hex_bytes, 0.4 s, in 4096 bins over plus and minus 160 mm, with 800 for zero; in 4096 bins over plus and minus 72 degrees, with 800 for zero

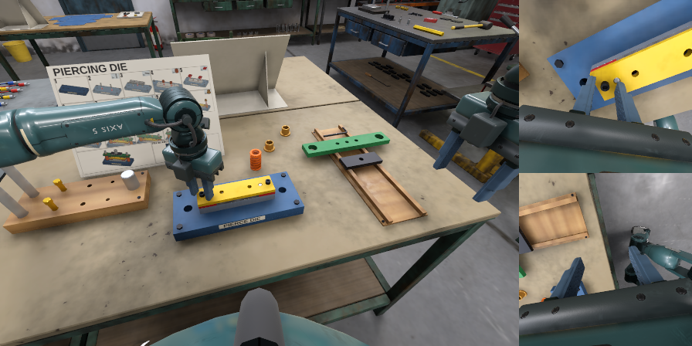R 331 267 277, 1 100 -1, 26 -1 -97, 68. L -133 402 366, 1 100 0, 92 0 -38, 30. Base. Head 0 43. Camera 480, 0 68 73, 100 0 0

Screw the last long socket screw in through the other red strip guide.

80080080080080080062A79B79262E8047FD76BBAD800800800800800
